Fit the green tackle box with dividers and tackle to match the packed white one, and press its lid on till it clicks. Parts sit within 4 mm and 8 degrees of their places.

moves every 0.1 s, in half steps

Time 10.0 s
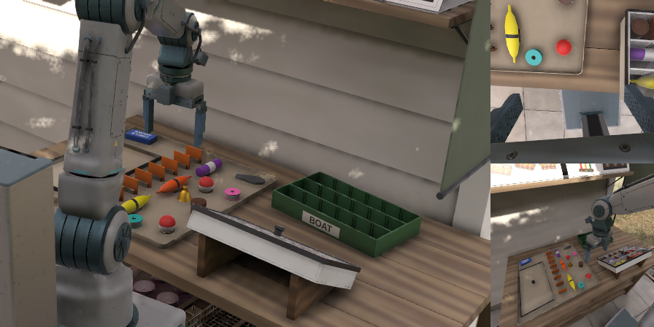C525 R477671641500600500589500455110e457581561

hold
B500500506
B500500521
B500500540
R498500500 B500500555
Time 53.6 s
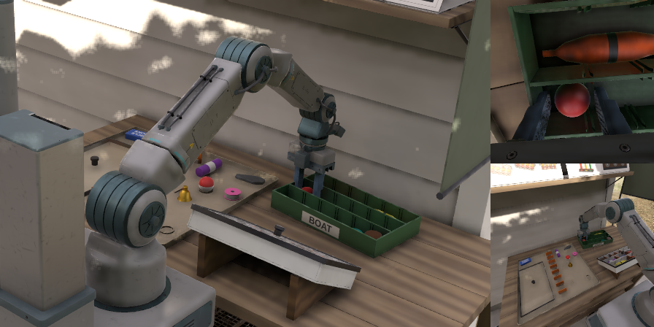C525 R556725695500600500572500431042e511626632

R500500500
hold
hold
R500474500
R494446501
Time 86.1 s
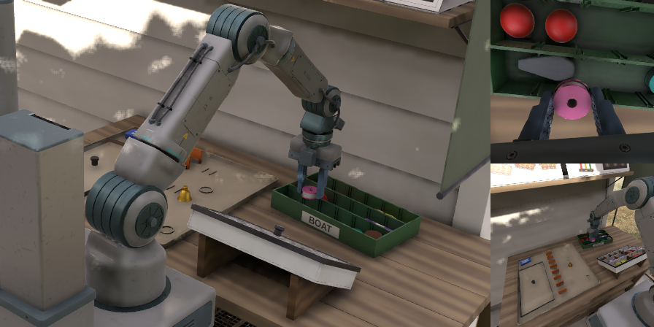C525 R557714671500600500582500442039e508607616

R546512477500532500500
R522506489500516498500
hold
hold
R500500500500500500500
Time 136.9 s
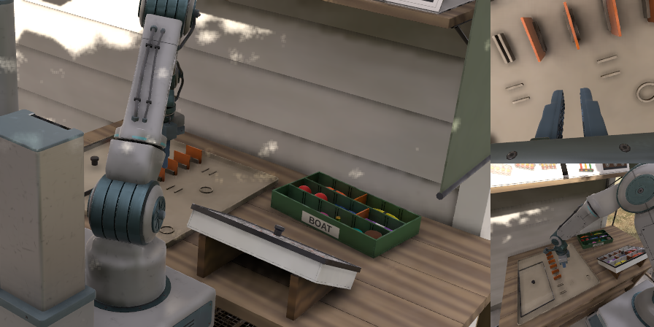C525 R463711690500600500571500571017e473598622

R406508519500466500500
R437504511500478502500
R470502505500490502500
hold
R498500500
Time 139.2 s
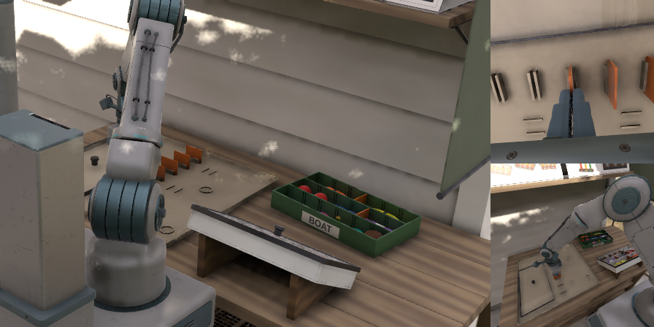C525 R448715693500600501557500582002e468602627

R536408495498516500500
R571430495498530500500
R603460492500542500500
R627486490500552500500
R637496489500556500500
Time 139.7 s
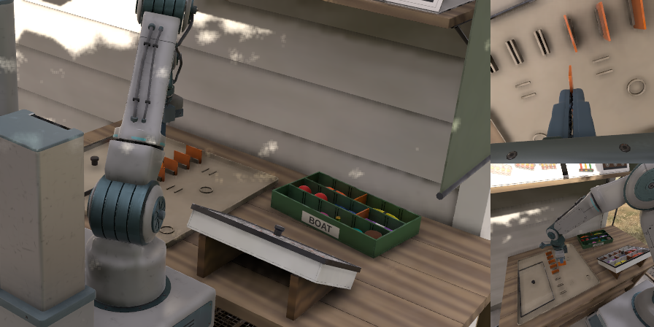C525 R468701691500600500578500563002e474595617

R641502488500558498500
R643502488500558498500
R641502487500558500500
R641502488500558500500
R641502488500558500500e538516511
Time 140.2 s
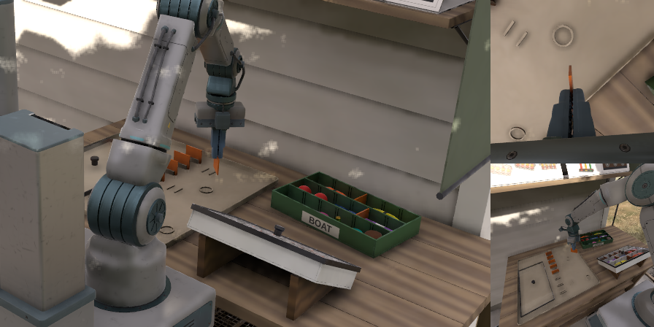C525 R503701688500600500599500516002e484597616

R641502488500558498500
R641502488500558498500
R641504487500558500500
R641508488500558500500
R639512489500558498500
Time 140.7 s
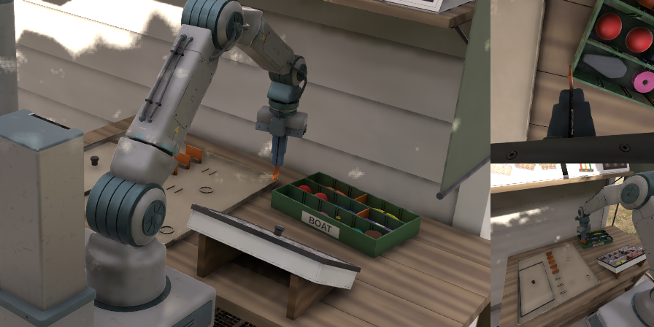C525 R539702686499600500594500465002e497604620

R633520490500556498500
R625524488501550498500
R597522491502540500500
R565514495500528500500
R533506498
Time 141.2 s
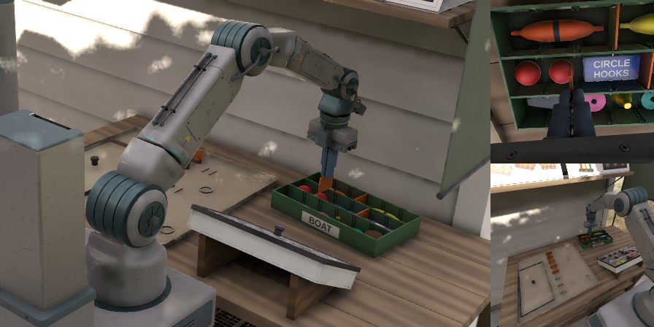C525 R567707684500600500573500432002e510616625

hold
R500500500502500500500
hold
hold
R500516498
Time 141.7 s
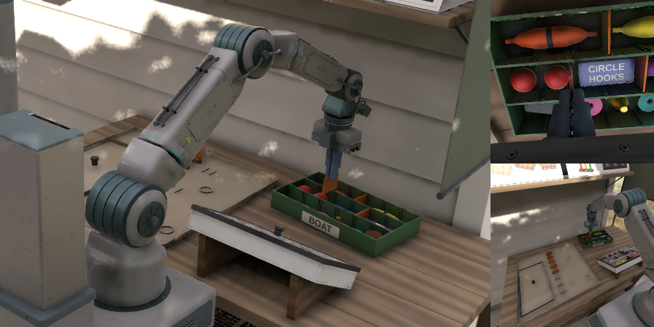C525 R568707684500600500572500430002e511617625

R500530498
R500544500
R500546502
R500546500
R500540500
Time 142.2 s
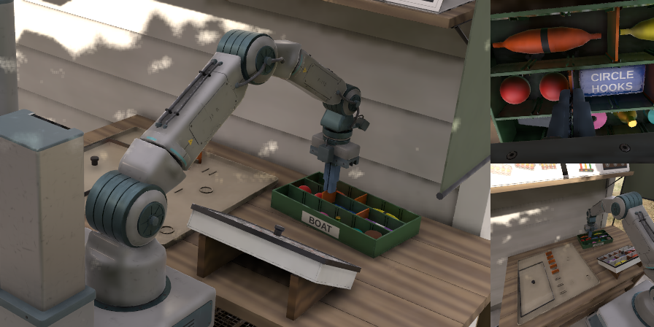C525 R568717684500600500572500431002e512621627

R500524500
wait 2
R500500498
hold
R500500500500500500511
R500500500
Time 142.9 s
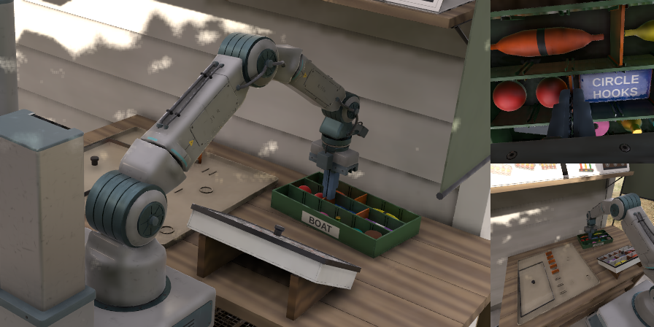C525 R568720683500600500572500431007e513622628

hold
hold
hold
hold
R494472501500498500500
R483448504500494500500
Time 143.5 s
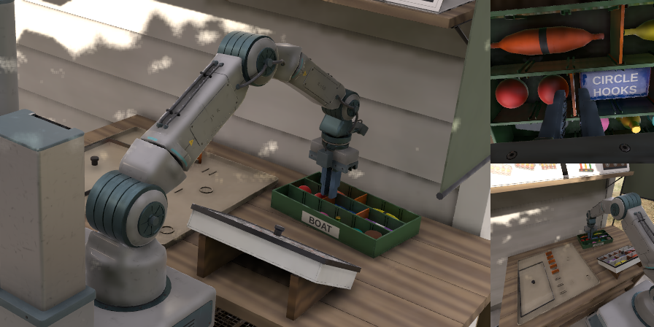C525 R568717684500600500573500431013e512621627

R453440509500480500500
R419458513500464500500
R390478521500450500500
R372492523500444500504
R366500524498442500500
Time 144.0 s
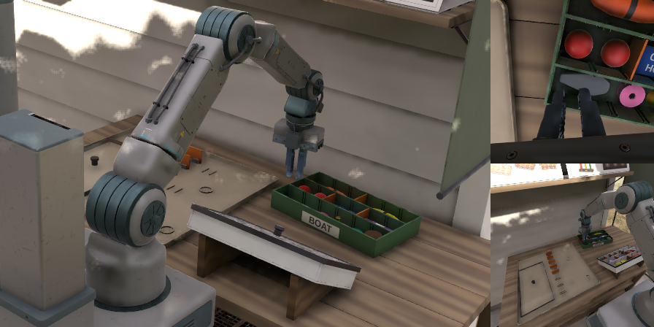C525 R543710688500600500593500462017e501610624

R364500525498440500500
R362500525500440500500
R362500523500440500500
R362502523500440500500
R362502525500440502500
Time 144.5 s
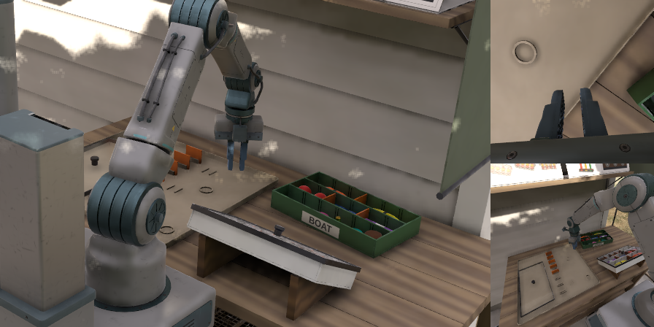C525 R508710694501600500599499515017e488603623

R362502525500440502500
R364500525500440500500
R362504523500440500500
R364506523500440500500
R368508524498442500500
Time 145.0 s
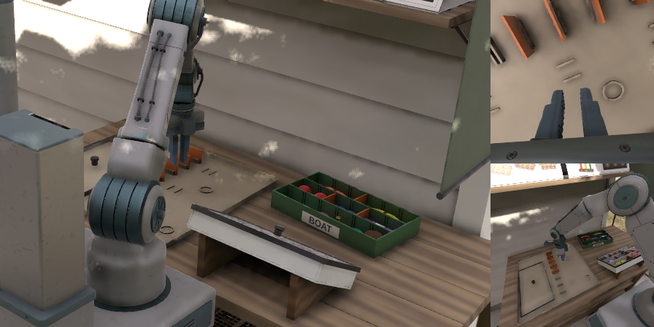C525 R473711699501600500578499563017e478603626

R378506523500446502500
R403506517500458502500
R434504510500470500500
R466502506
hold
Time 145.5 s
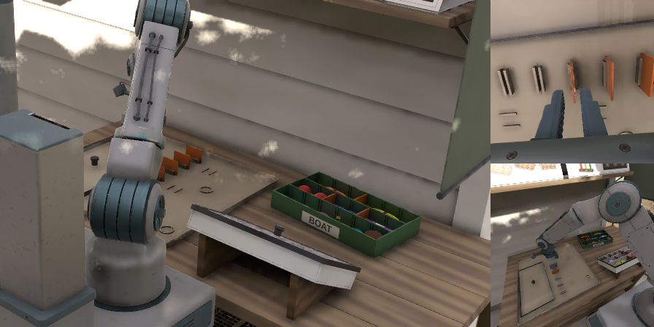C525 R455712703501600500557500582017e471606631

R500500500500500502500
hold
hold
R502520500
R504540499
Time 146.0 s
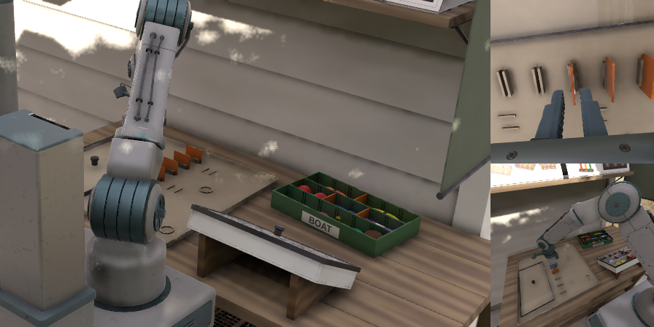C525 R455714703500600500557500582017e471606631

R504546499
R500534500
R500520498
hold
hold
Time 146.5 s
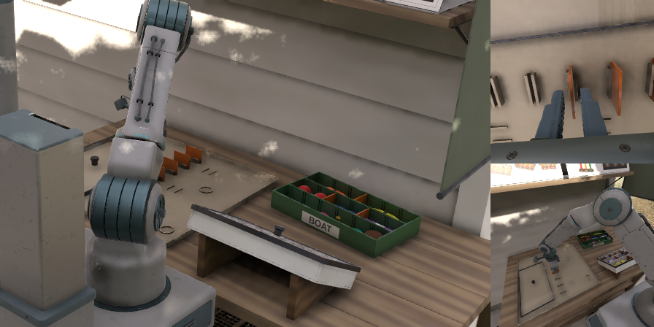C525 R455721703500600500557500582017e471609634

R500498500500498500483
hold
hold
hold
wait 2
R500470500
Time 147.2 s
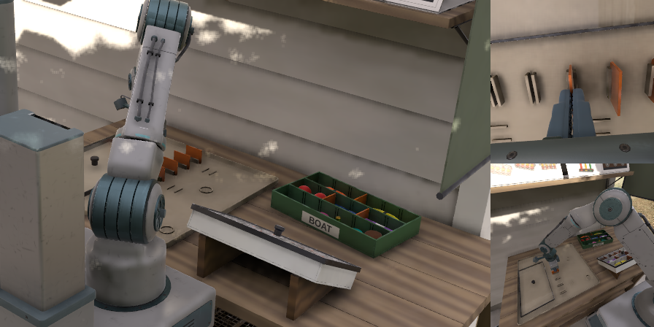C525 R455721703500600500557500582002e471609634

R504440499500502500500
R516410498500508500500
R538408495500518500500
R574430492500534500500
R606462489500550500500
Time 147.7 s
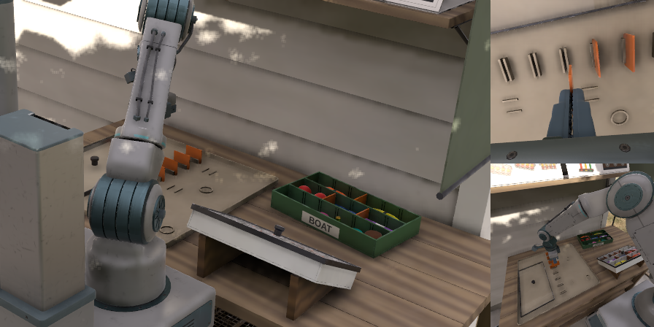C525 R462702702500600500567500575002e473601626

R626488486500560500500
R633498486500564500500
R636502484500566500500
R638502485500566498500
R636502485500564498500
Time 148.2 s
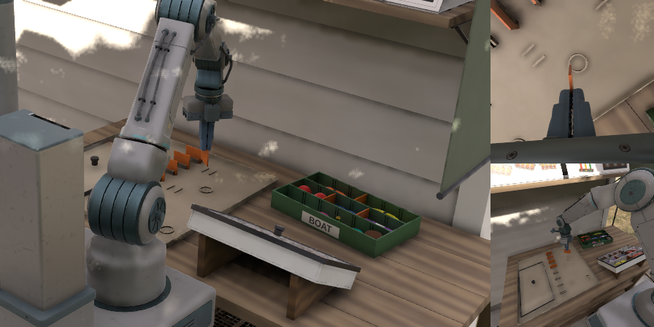C525 R496701698500600500596500528002e483600622

R634502486500564500500
R636502484500564500500
R638504483500566500500
R636508485500566498500
R634514486500564500500
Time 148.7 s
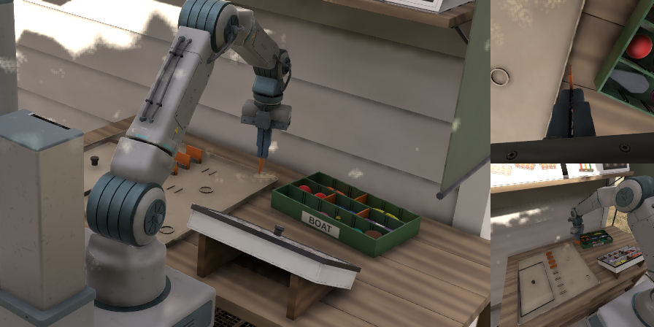C525 R531702695500600500596500471002e494606624

R633520486500562500500
R624524486500558500500
R596522489500546498500
R566516492501532498500
R532506496501516498500
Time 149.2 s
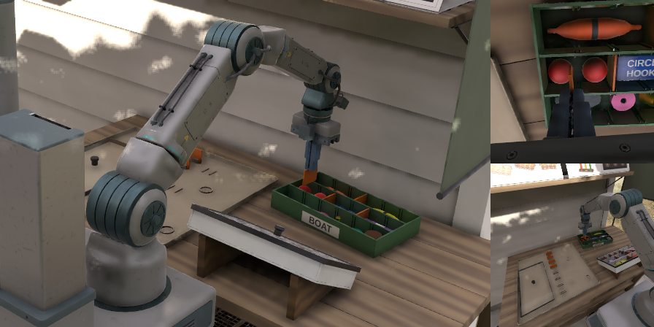C525 R558707692500600500574500432002e506617628

R512502497
R500500500500500500500
hold
hold
R498514500
R498530500
